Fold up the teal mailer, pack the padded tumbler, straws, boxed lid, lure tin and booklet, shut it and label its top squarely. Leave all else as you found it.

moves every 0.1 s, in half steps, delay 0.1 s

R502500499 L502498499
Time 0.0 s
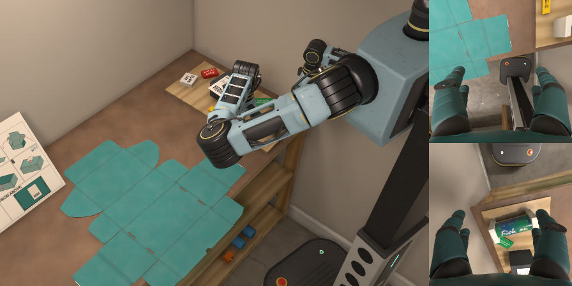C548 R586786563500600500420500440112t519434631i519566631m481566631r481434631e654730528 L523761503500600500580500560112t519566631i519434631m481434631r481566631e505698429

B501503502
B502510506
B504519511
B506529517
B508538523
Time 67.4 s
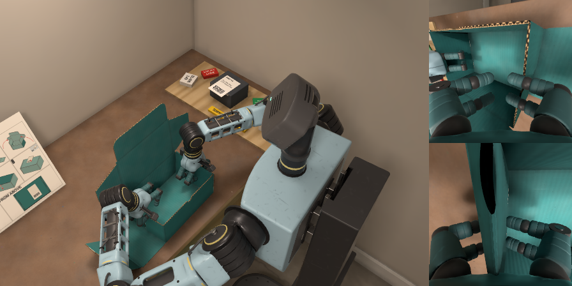C548 R485821499501600502439503420010t519487606i519513607m481513607r481488605e555763526 L453803456533583546450556435017t518517610i519483609m481483609r481516609e450756357

hold
R499506504494500502500t500503497i500492493m500492493r500508494 Lt501503501
R499512503491500505500t500502498i500493494m500493495r500507496
R499518503490500507500t500500499i500495496m500496496r500504497 Lr500521510
R499526503490498507500t500499500i500498498m500498498r500502499
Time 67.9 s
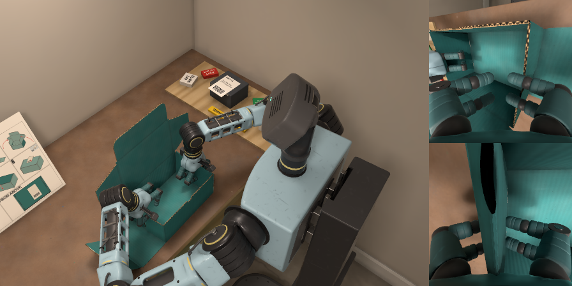C548 R485821499501600502439502421009t519487606i519513607m481513607r481488605e555763526 L453803456533583546450556435018t519517609i519483609m481483609r481516609e450756357

R499532503t500499500i500499498m500500499r500501499 Lt500502502
R499532504494498502500t500499500i500499499r500501500
hold
R502532506497500499500t500501499i500498498m500498498r500503499
Rt500503498i500495496m500495496r500506497
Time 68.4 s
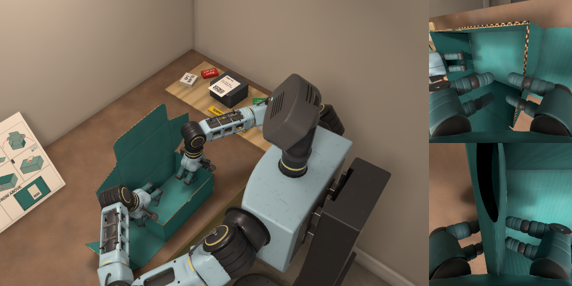C548 R484821499499600500439499420013t519484607i519513606m481514606r481486606e556763526 L453803456533582546449557435017t519517609i519483609m481483609r481517609e450756357

R502532506497500499500t500506496i500490493m500490493r500511494
R501530504497500499500r500511493
R499530504501498497500t500509495i500490495m500491495r500513493
R499530504501498497500
R499530503499498498500 Lt500503503
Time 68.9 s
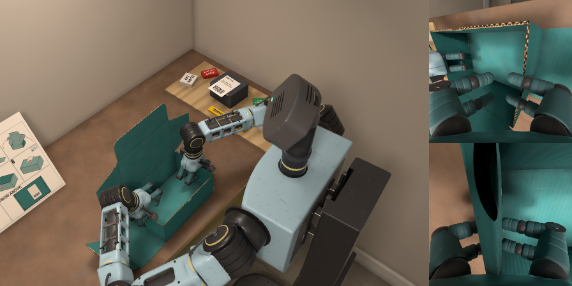C548 R485821499500600502439502421004t519487606i519507603m481508603r481488605e555763526 L453803456533583546449556435017t519516609i519483609m481483609r481517609e450756357

Rt500506497i500494497m500494497
Rm500495497r500510494 Lr500520509
Rt500504498i500496499m500497499r500508496
R499532503497498499500t500503499i500498500m500499500r500506498
Rt500502499i500499500r500504499 Lt499504503
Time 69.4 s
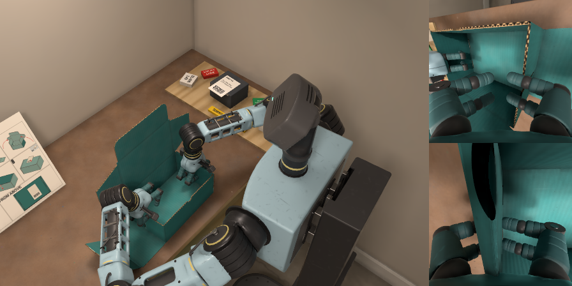C548 R485821499501600504439504421003t519488606i519508604m481508604r481488605e554763525 L453803456533583546449556435016t520516609i519483609m481483609r481518610e450756357

Rt500501500i500499500m500499500r500501500
Rt500498500i500501500m500501500r500498500 Lt499505503r500518508
hold
R499532503497500499500i500501500m500501500 Lr500517508
Rt500498500i500503500m500503500r500498500 Lt499506503
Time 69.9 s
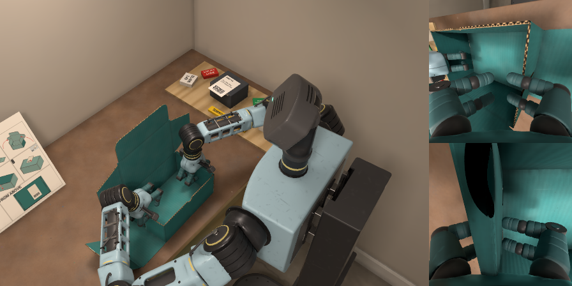C548 R485822499502600504440504420007t519486607i519509604m481509604r481486606e554763525 L453803456533583546450556434016t519516609i519483609m481483609r481518610e450756357

R499530503t500497500i500504500m500503500 Lr500516508
Ri500503500r500498500
hold
Rt500501500 Lr500515507
R499524504t500498501i500505502m500506502r500498501
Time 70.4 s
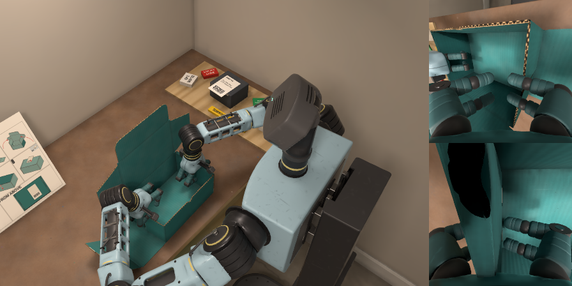C548 R485822499502600504439504421014t519482607i519512604m481512604r481483606e554764525 L453803456533583546450556434018t517517609i519483609m481483609r481518610e450756357

R501516504t500497501i500507503m500507503r500497502
R499506503t500494502i500509504m500510504r500494502 Lt502504503r500514507
R499496503i500507503r500495502
R496486499496500501500t500495502i500507503m500507503r500495502 Lr500514507
R492474494495500504500t500497501 Lr500514507
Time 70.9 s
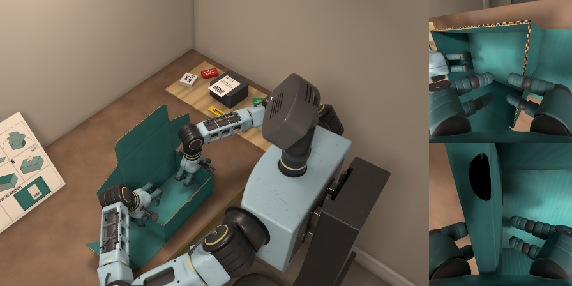C548 R485822499502600504439505421027t519477609i519521608m481521608r481478608e554764525 L453803456533583545450556434017t519517609i519483609m481483609r481518609e450756357

R491470490i500503501r500497501
R491476492 Lr500514508
R492488496496500501500r500499500
hold
Lr500514508
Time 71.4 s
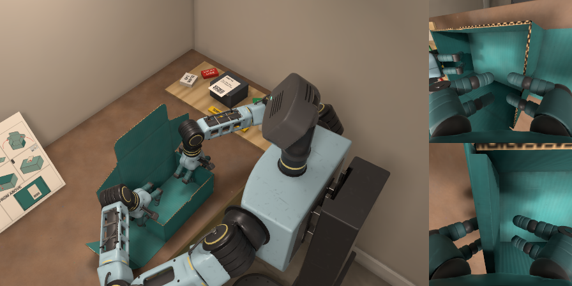C548 R484817498501600502439502420033t519475610i519525610m481525609r481475609e554762526 L453803456533583545450556434017t519517609i519483609m481483609r481517609e450756357

hold
hold
Lt499505504
hold
R497504503 Lt500505504
R495506504
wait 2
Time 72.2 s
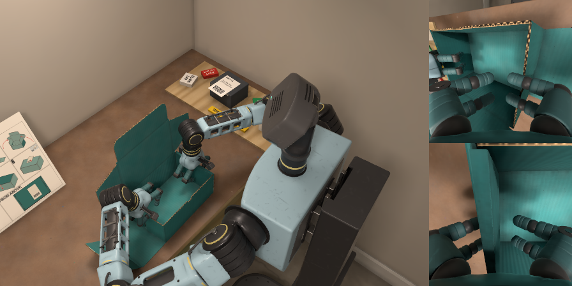C548 R484817498500600501439501421033t519475610i519525610m481525609r481475609e554762526 L453803456533583545450556434017t519517609i519483609m481483609r481516609e450756357

hold
L501520502
L501502502
R499502503m500499500r500501500 L501478502r500515508
Rt500502499i500497499m500496499r500504499 L501458502503500495500r500515508
Rt500500499i500500499m500499500r500501500 L497440499501500497500t500502501
Rt500502499i500497499m500497499r500503499 L487430479498500501500t500497498r500502501
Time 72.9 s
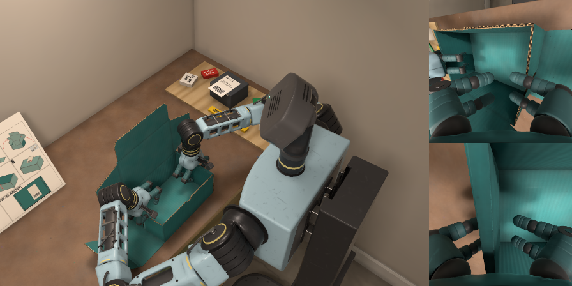C548 R483818498501600501439501420033t519475609i519524609m481524609r481476609e554763526 L452801457534582546451557434021t519521613i519483609m481483609r481526615e449756357

Rt500501500i500499500m500499500r500501500 L472430452495502504500t500496497r500490495
R504500501t500502500i500497499m500497499r500503499 L448444422492502507500t500496497r500487493
Rt500500501i500500501m500499500r500501500 L429458401490502507500r500489493
Rt500501500i500499500m500500501r500500501 L416480388488500510500
Rm500500501r500500501 L412500383486500509500
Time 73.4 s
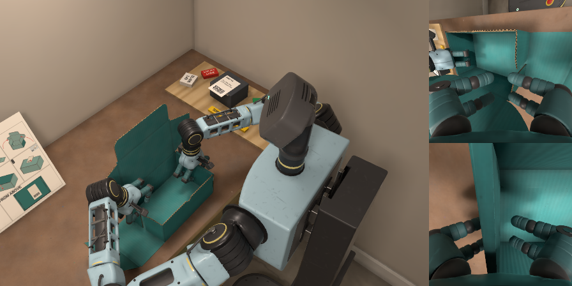C548 R483818499501600501439501420028t519477609i519522609m481521609r481479609e554762526 L446789448532584543449554433018t519517610i519483609m481483609r481519611e449749350

R504500501t500502499i500497499m500497499r500503499 L412522381487500511500e518464444
Rt500501500i500499500m500499500r500501500 L414536381486500509500e518466450
Rt500502499i500497499m500497498r500503498 L414544381487500511500
R503502501t500503500i500498500m500499500r500501500 L415550384486500509500
Rt500502500i500497499m500497499r500503499 L422564395488500508500
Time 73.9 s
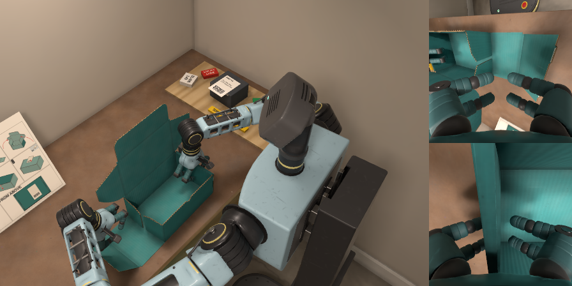C548 R484818499501600501439501420025t519479609i519520609m481520609r481480609e555762526 L428793425527589536446545429017t519517609i519483609m481483609r481517609e452742339

Rt500502501i500499501m500499501r500501501 L434578410490500507500
R503500501t500501499i500497499m500497499r500503499 L453596433492500507500
R505500503t500503498i500495497m500495497r500505497 L471606455
Rt500504497i500493496m500493496r500507496 L489598478497500503500
L501576497500500500500
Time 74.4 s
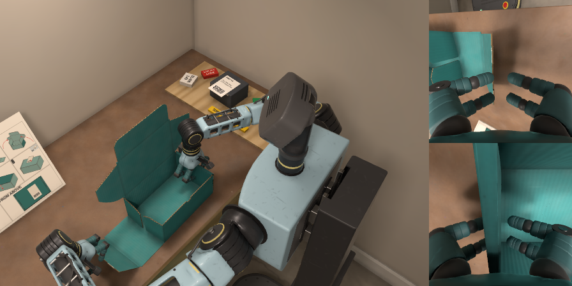C548 R484818499501600501439501421018t519482608i519517608m481516608r481483608e555762526 L416808408524592531444539426017t519517609i519483609m481483609r481517609e454743336

Rt500503499i500496499m500496499r500505498 L515534514505500496500
Rt500502500i500499501m500499501r500502500 L526496529512500492500t500504500i500495500m500496500r500504500
R503500501t500502500i500498500m500498500r500503500 L534472540519500488500
R503500501i500499500m500499500 L540468548522500484500t500505500i500493500m500493500r500505500
Rt500499503i500504504m500504504r500498503 L542476552522500484500t500504500i500492500m500492500r500505500
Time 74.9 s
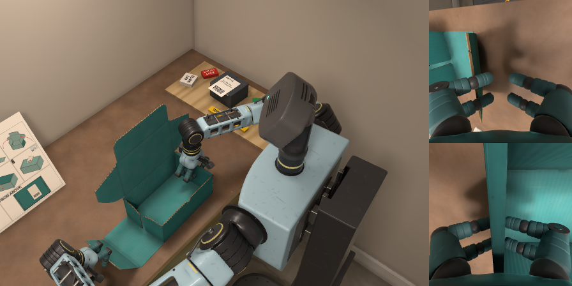C548 R484818499501600501439501421009t519486606i519511606m481511606r481487606e555762526 L418815411527590535446544428022t519520609i519481609m481481609r481519609e455746338

R503500501i500503504m500503504 L542490552520500485500t500504501i500492501m500494501r500505501
R504502501t500500501i500500501m500500501r500501501 L535510545t500504501i500492501
Rt500503498i500495497m500495497r500505497 L534528540508500493500t500504502i500493503m500498502r500503502
R505500503499500503500t500504497i500493496m500493496r500507496 L532542540502500499500t500504503i500491504m500496504r500504503
Ri500494497 L534548542497500503500t500502502i500491504m500497503
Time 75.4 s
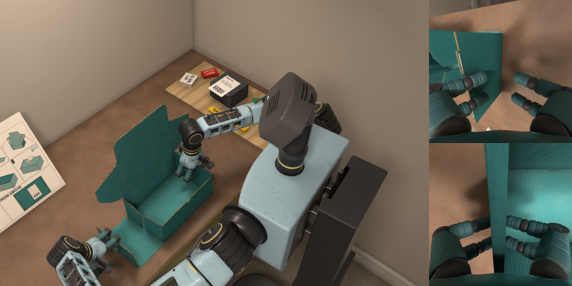C548 R484818499501600501439501420010t519486608i519512608m481512608r481488608e555762527 L425813420534582545450557434035t519526611i519474610m481474610r481525610e455749339

Rt500505497i500492495m500492495r500509494 L537550545492500507500t500501501
Ri500492495 L537548543488500510500e493520530
R503500501 L533544538487500511500
Rt500503498i500494496r500508495 L527538531487500511500
Rm500494496 L517526520
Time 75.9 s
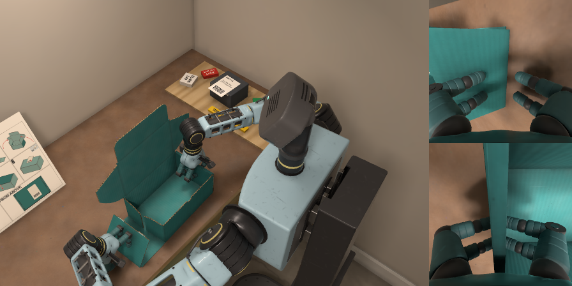C548 R484818500500600500439500421004t519489607i519509607m481509607r481489607e556762527 L431823428532585541448552432041t519528613i519471613m481471613r481528613e454753344

Rr500507495
Rt500502499i500495497r500507496 L506508505i500495500
hold
Rm500495497 Lt500502501
Li500496500
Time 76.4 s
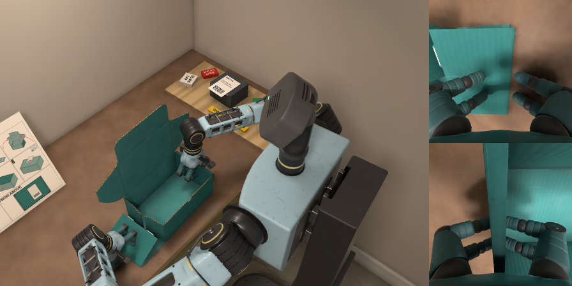C548 R484818500500600500439500421005t519488607i519510607m481510607r481489608e556762527 L432826430529588537447547430040t519527612i519471613m481471613r481527612e453754346

hold
Lt499503502r500502502
R504498499
R506496498r500506496 Lt499504502m500501499r500503502
Ri500496497
Rt500502499
Lt500504502
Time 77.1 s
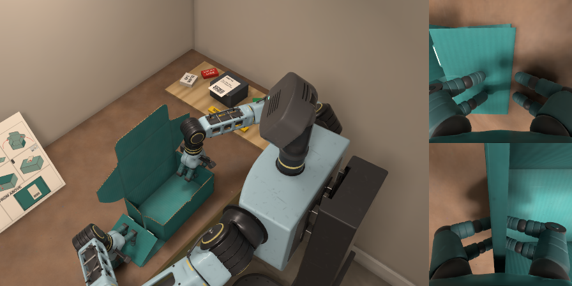C548 R485818500500600500439500421005t519488607i519510607m481510607r481489608e557762527 L433826431529588537447547430040t519527612i519471613m481472612r481527612e453755347

Ri500495497 Li500496499m500499500r500504502
hold
Lt501504503
Li500496500r500504502
hold
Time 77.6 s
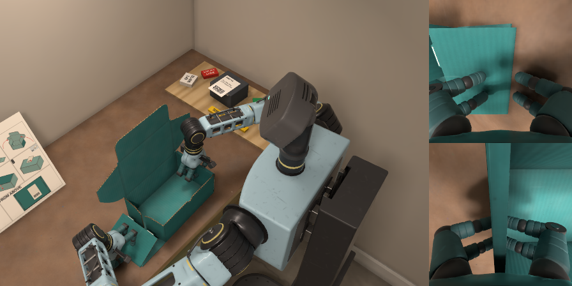C548 R485818500500600500439500421005t519488607i519510607m481510607r481489608e557762527 L433825431528588537447547430039t518528612i519472612m481472612r481528612e453755347

L508508504t501505503
L511508509r500504502
L514508512t501506503
L517508515i500495501m500499501
L515506514510500493500
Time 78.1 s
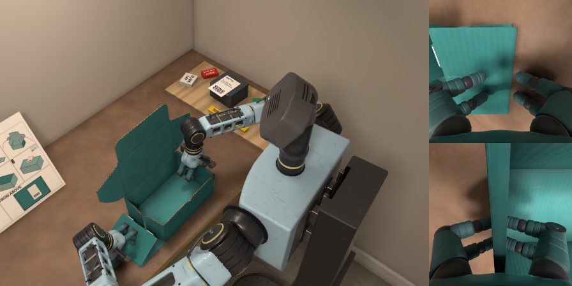C548 R485818500500600500439500421005t519488607i519510607m481510607r481489608e557762527 L433825431528589537446546429040t518528612i519472612m481472612r481529613e453755347

L511502509520500485500
L507496502531500478500
L503492497536500474500t500504502
L501484497537498471500r500502501
L501476497536498474500
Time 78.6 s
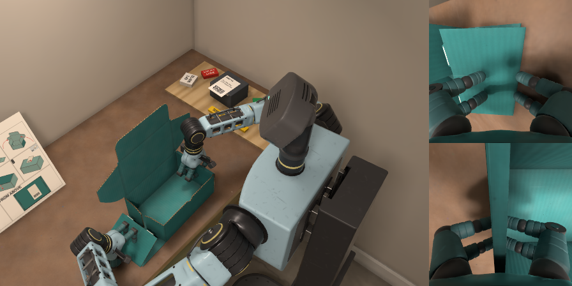C548 R485818500500600500439500421005t519488607i519510607m481510607r481489608e557762527 L434824433536581546451559436042t519529613i519471613m481472613r481529613e454756346

L503464501532498475500i500497500
L505450503529500480500t500497499i500503499m500504499r500496499
L509440508526500481500t500494497i500507497m500507497r500492497
L513434515524500484500
L520428523524500482500i500504499m500503499r500494498
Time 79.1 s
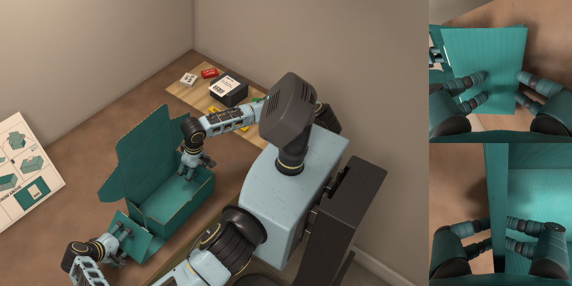C548 R485818500500600500439500421005t519488607i519509607m481509607r481488608e557762527 L434817433546564561462577449040t519530614i519473612m481474612r481529613e456757344

L527424533524500482500t500496498i500502499m500502499r500496498
L535426543520500485500t500497497i500501498m500500498r500498498e496496501
L542430554517500486500r500499498
L548438560512500492500m500500498
L552450563i500499499
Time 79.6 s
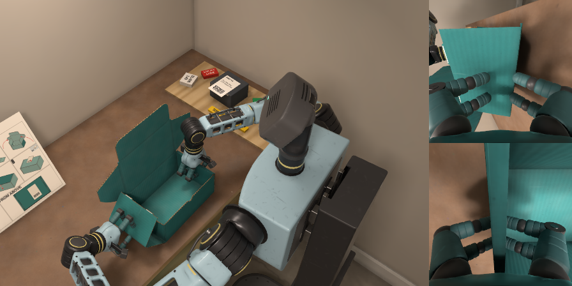C548 R485818500500600500439500421005t519488607i519509607m481509607r481488608e557762527 L439803439552551569470586459030t518524609i519478609m481478609r481522609e456756342

L544474551i500499500
L530498536m500499500r500501500
L519524521500500500500t500501501i500498502m500498502r500503502
L513540515498500501500i500498501r500504502
L512552513496500501500t500510508i500487510m500488510r500514511
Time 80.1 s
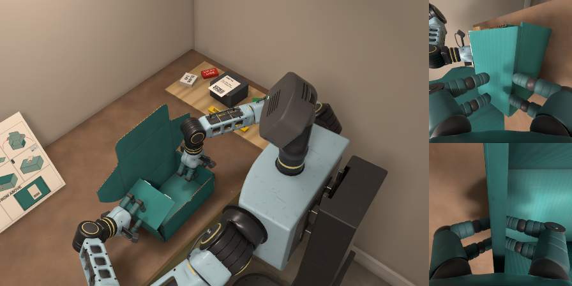C548 R485818500500600500439500421005t519488607i519509607m481509607r481488608e557762527 L446798448553548570471588462030t518524609i519477609m481477608r481519606e456757345

L512554513497500503500t500512509i500487509m500487509
L513540515495500504500i500489508m500489508r500514510
L512524513492500507500t500503501i500497501m500496502r500507504
L515516514485500511500t500499499r500503501
L516516516478500517500t500499500i500500499m500499500r500501500
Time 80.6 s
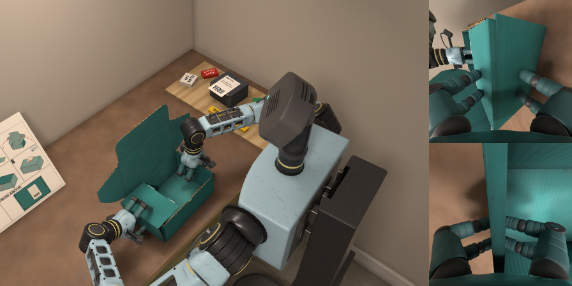C548 R485818500500600500439500421005t519488607i519509607m481509607r481488608e557762527 L448807451552551569469586459054t519535618i519465618m481465618r481535618e456761348

L515520514471500522500t500498500i500504500m500504499r500495499e481482519
L512522513468500525500t500497500i500505500m500507499r500493499
L509524508463500529500i500506500
L506526506462500531500t500497499i500506498m500505498r500495498
L506524505460500532500m500504498
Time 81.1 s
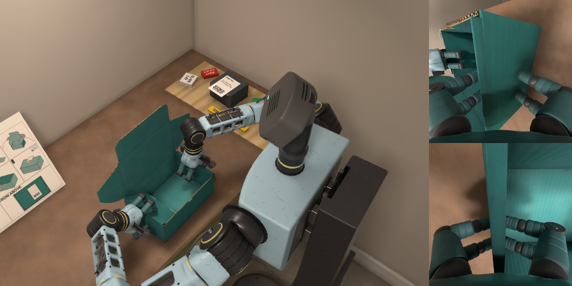C548 R485818500500600500439500421005t519488607i519509607m481509607r481488608e557762527 L450811453544568558459573445047t519532617i519469617m481469617r481530617e453758351

R502498499 L503522503460500532500
L503518503460500532500t500498498i500503498m500503498r500498498
L500518500458500532500t500497498i500503498m500504498r500497498
L499514498460500532500t500497498i500504498m500504498r500496498
L499512496462500531500t500496497i500505497m500505497r500495497
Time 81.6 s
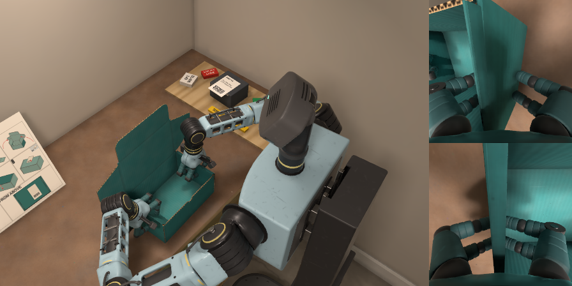C548 R485818500500600500439500421005t519488607i519509607m481509607r481488608e557762527 L450817453526590534446543428039t518528615i519473615m481473614r481526614e449756361

L496510493464500530500t500496497i500506497m500506497r500495497
Rt500502499i500496497r500507495 L495510491463500529500t500496497i500506496m500506496r500495496
L492512488464500526500t500495496i500508494m500508494r500494495
L489514487468500525500t500495496i500508494m500508494r500494495
L491512486475500521500t500491494i500512492m500512492r500490493
